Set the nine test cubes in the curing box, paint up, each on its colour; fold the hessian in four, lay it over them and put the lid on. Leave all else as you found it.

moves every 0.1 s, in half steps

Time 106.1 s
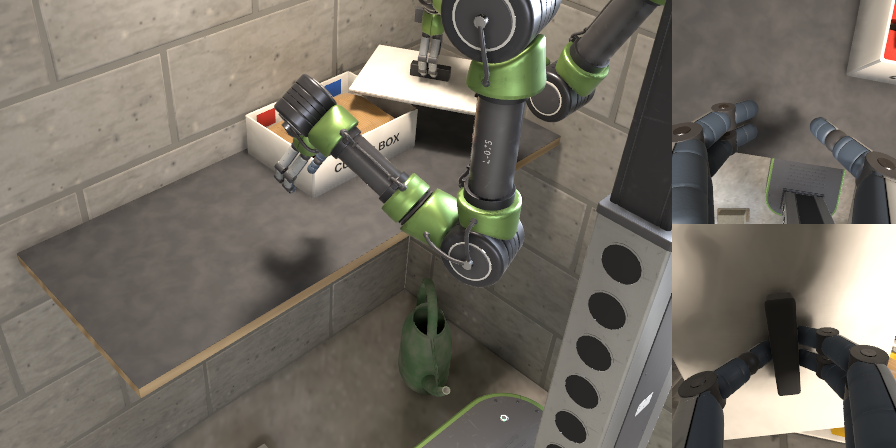C539 R556716656499600495471495405015t500484644i512517646m488517646e609688585 L488713549472593525568500573046t500532645i512469647m488469647e559696481

R458496461500452500500
R452496461499452502500
R450496460499452502500
R445494462499450502500
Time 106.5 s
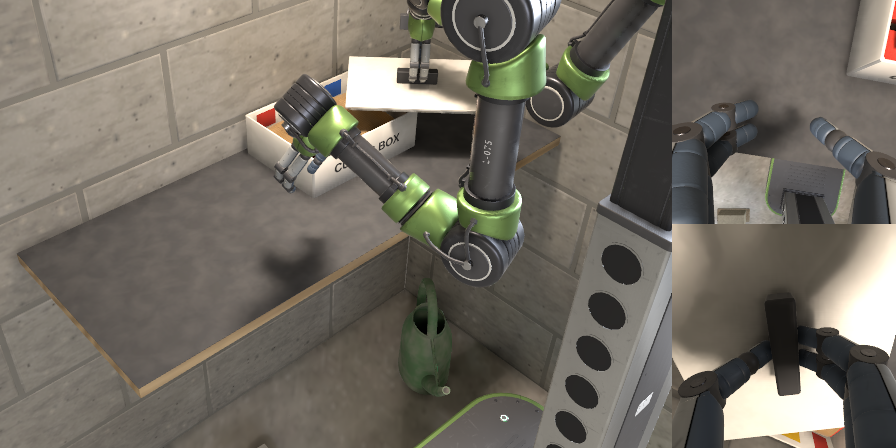C539 R547715649500600495499495400015t500484644i512517646m488517646e609689582 L488713549472593525568500573046t500532645i512469647m488469647e559696481

R441496463500450500500
R433496462500450500500
R426498462500452500500
R417498464501452503500
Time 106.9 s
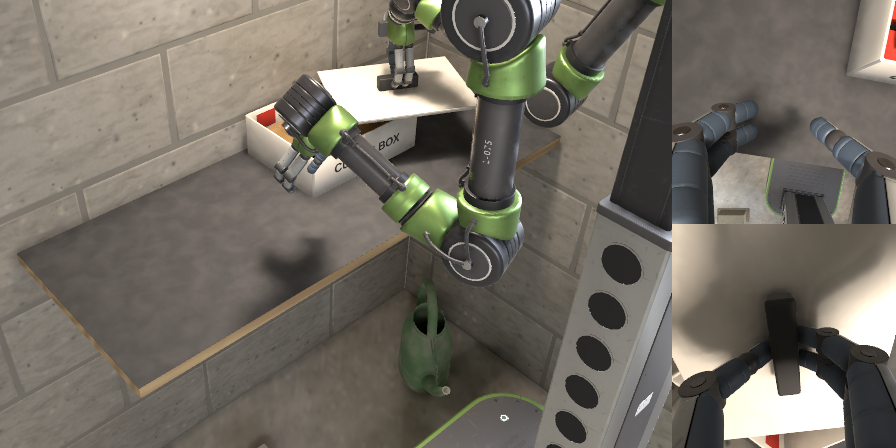C539 R535716643502600495528495404015t500484644i512517646m488517646e606688581 L488713549472593525568500573046t500532645i512469647m488469647e559696481

R407498462501452503500
R392498463499452502500
R381500466499452502500
R377502469499456502500
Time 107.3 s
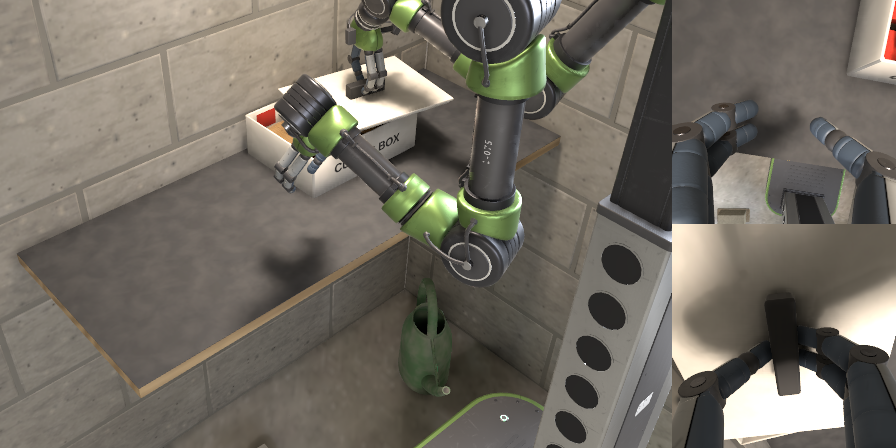C539 R517716637503600496554495416015t500484644i512517646m488517646e597685582 L488713549472593525568500573046t500532645i512469647m488469647e559696481

R384504474499462502500
R416512480500472500500
R449522489500482500500
R479520493
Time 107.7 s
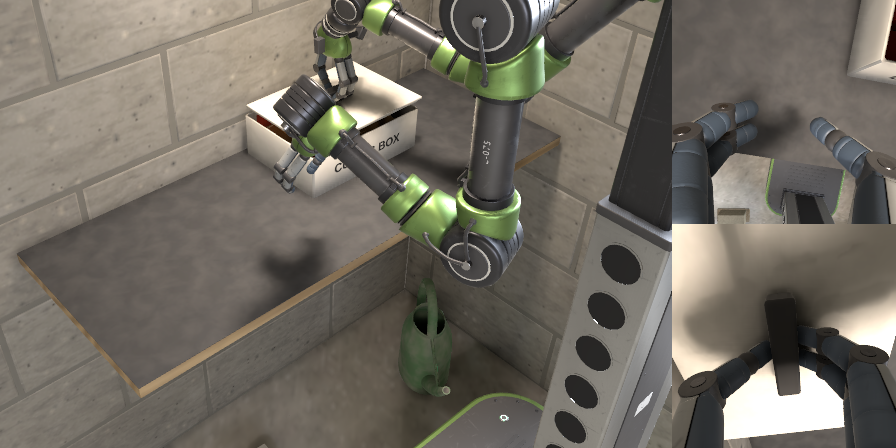C539 R502719634504600496567494426015t500484644i512517646m488517646e588679583 L487713549472593525568500573046t500532645i512469647m488469647e559696481

R494508498501498503500t500526487m500475489
hold
hold
hold
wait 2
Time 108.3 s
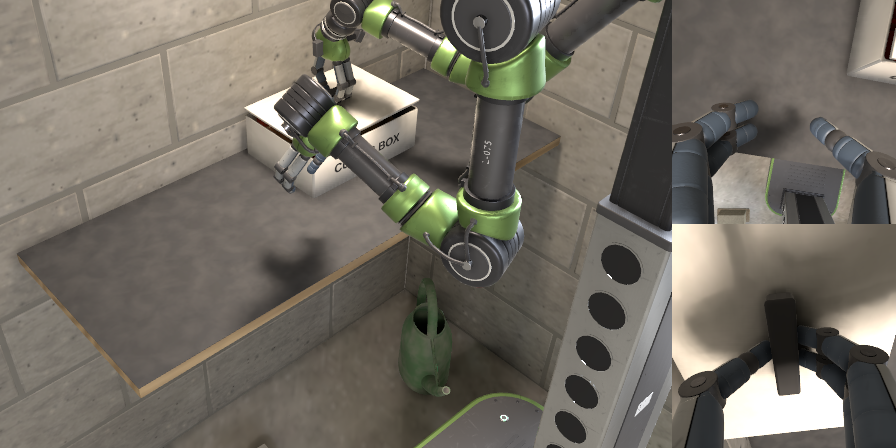C539 R502720634503600497568495426015t500484644i512517646m488517646e587679583 L488713549472593525568500573046t500532645i512469647m488469647e559696481

R504496499
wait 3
R502498501499500502500
R502500501
R502504501
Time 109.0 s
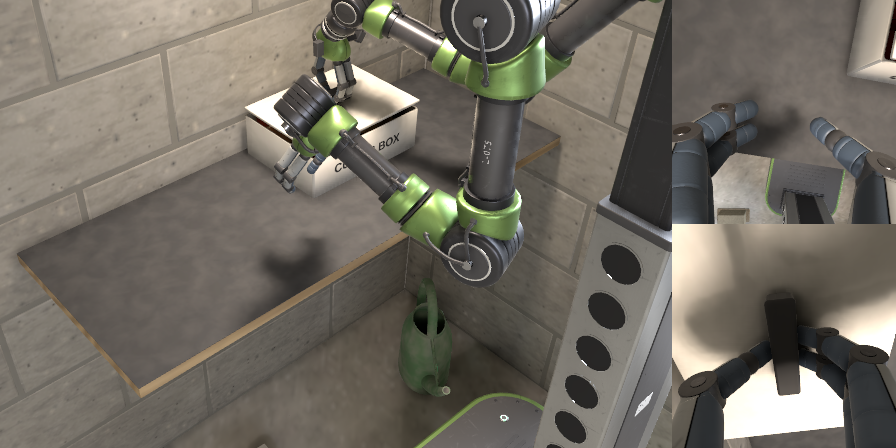C539 R502720634503600496568495426015t500484644i512517646m488517646e588679583 L488713549472593525568500573046t500532645i512469647m488469647e559696481

R502508501
R502510501
R503512499
R503512499
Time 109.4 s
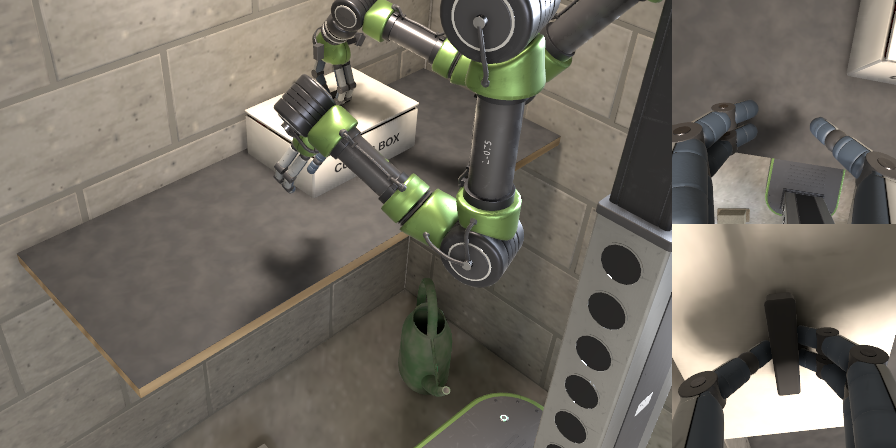C539 R502723635503600496568495426015t500484644i512517646m488517646e588679583 L488713549472593525568500573046t500532645i512469647m488469647e559696481

R503512499
hold
R503502499
hold
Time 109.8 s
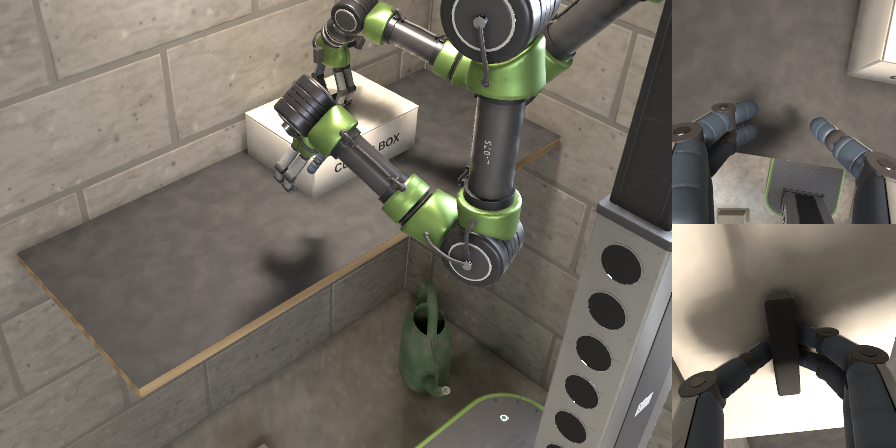C539 R502724634503600496568496426015t500484644i512517646m488517646e588679583 L488713549472593525568500573046t500532645i512469647m488469647e559696481

hold
R502496501
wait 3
R503496499
hold
hold
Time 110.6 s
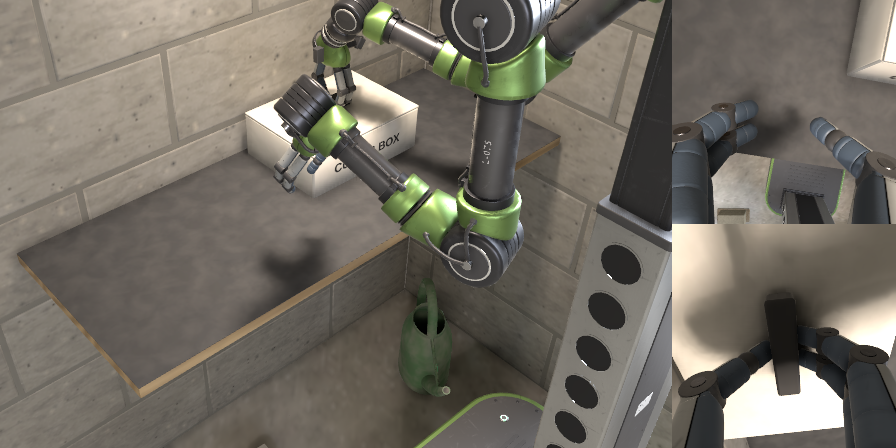C539 R502724635503600496568495426015t500484644i512517646m488517646e588679583 L488713549472593525568500573046t500532645i512469647m488469647e559696481

hold
R503498499t500519492i500482492m500482492
Rt500506498i500494498m500494498
Rt500499500i500501500m500501500
Rt500498500i500502500m500502500
Rt500497500i500503500m500503500
Rt500496500i500504500m500505500
Rt500490500i500509500m500509500
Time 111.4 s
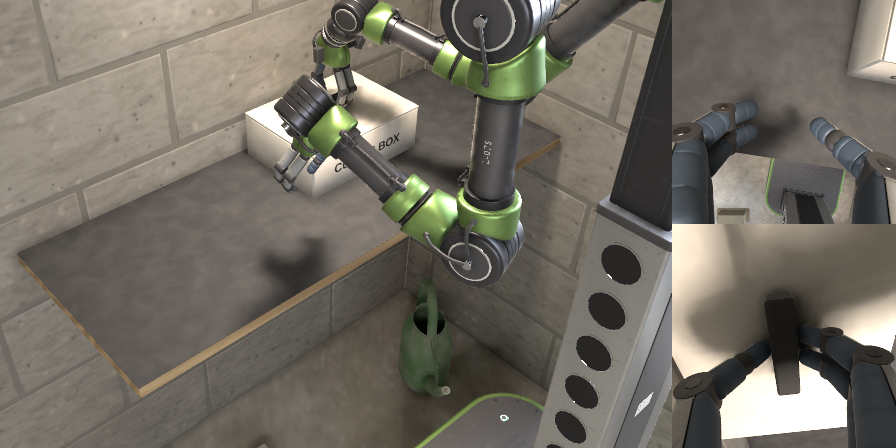C539 R502724634503600496568495426025t500479644i512521646m488521646e588679583 L488713549472593525568500573046t500532645i512469647m488469647e559696481

Rt500492501
hold
hold
R503494499t500496500i500504500m500504500
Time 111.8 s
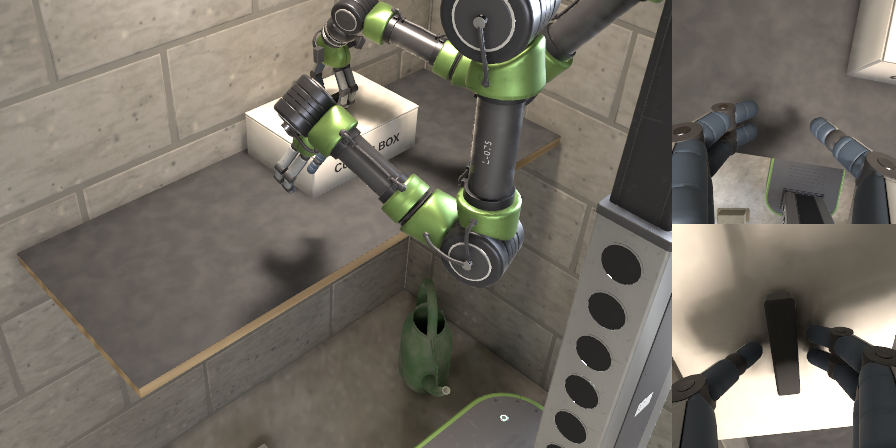C539 R502724634503600496568495426039t500472645i512528646m488528646e588679583 L488713549472593525568500573046t500532645i512469647m488469647e559696481

R503478499t500496500
R507458498t500495500i500505500m500505500
R519438494501504503500t500491500i500508500m500508500
R536430487502510501500
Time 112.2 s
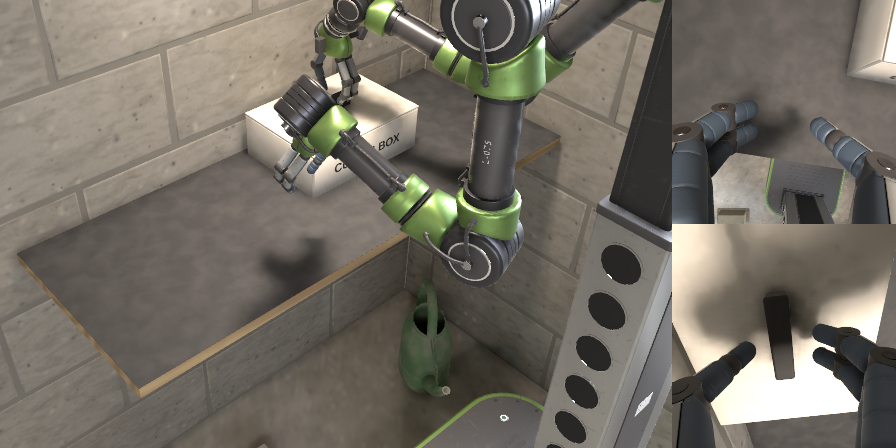C539 R503717634502600497567496426053t500464645i512534646m488534646e588679583 L488713549472593525568500573046t500532645i512469647m488469647e559696481

R563438477500518500500
R584450469498524499500t500498500
R603462465498530499500
R610468461500532500500
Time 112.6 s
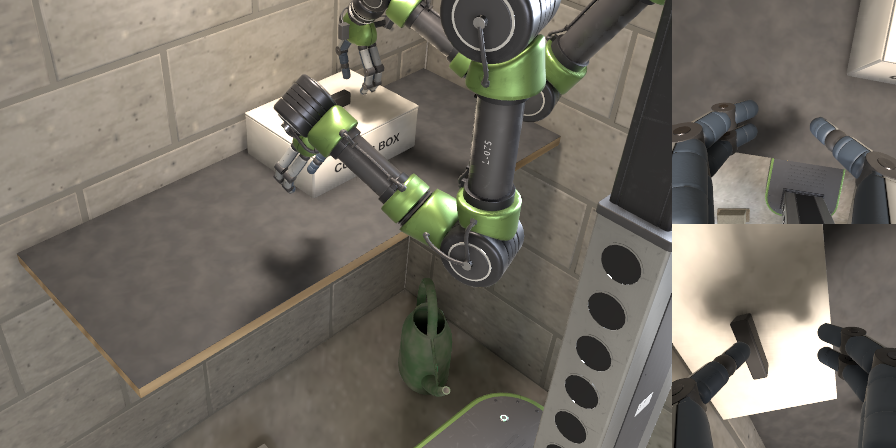C539 R517708629501600496555496417059t500461645i512537646m488538646e595684579 L488713549472593525568500573046t500532645i512469647m488469647e559696481

R613472460500532500500
R606474462499530497500
R587480468499524497500
R563486477499518497500
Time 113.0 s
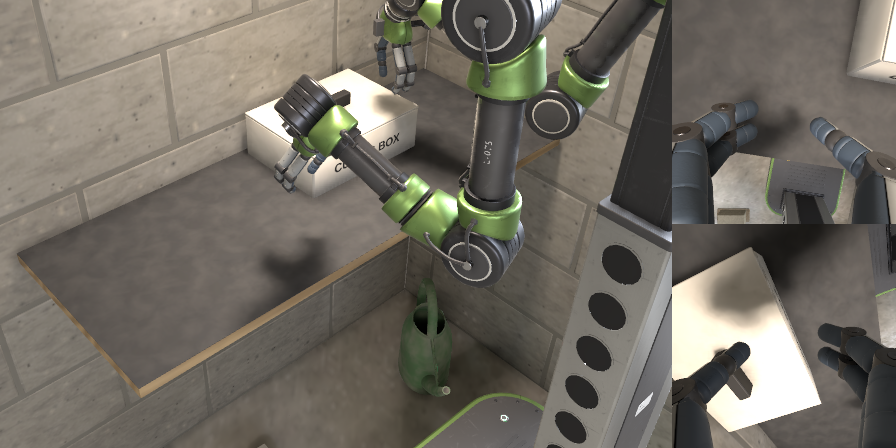C539 R534704623500600496541496409059t500461645i512538646m488538646e606690574 L488713549472593525568500573046t500532645i512469647m488469647e559696481

R536492487
R516496495
hold
hold
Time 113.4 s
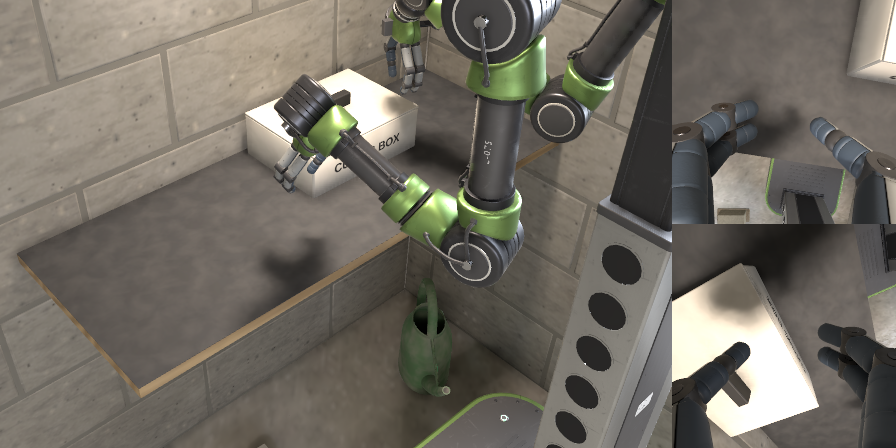C539 R537704622501600496538496408059t500461645i512538646m488538646e609691573 L488713549472593525568500573046t500532645i512469647m488469647e559696481

hold
hold
hold
hold
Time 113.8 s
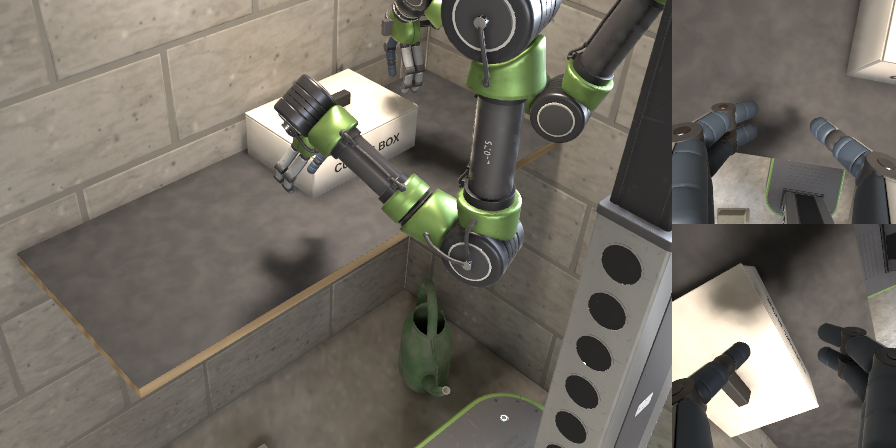C539 R537704622501600496538496408059t500461645i512538646m488538646e609691573 L488713549472593525568500573046t500532645i512469647m488469647e559696481

hold
hold
hold
hold
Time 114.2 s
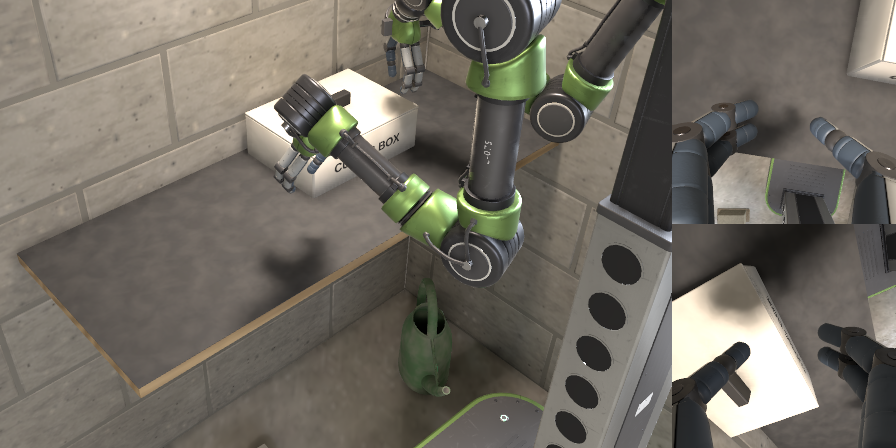C539 R537704622501600496538496408059t500461645i512538646m488538646e609691573 L488713549472593525568500573046t500532645i512469647m488469647e559696481

done
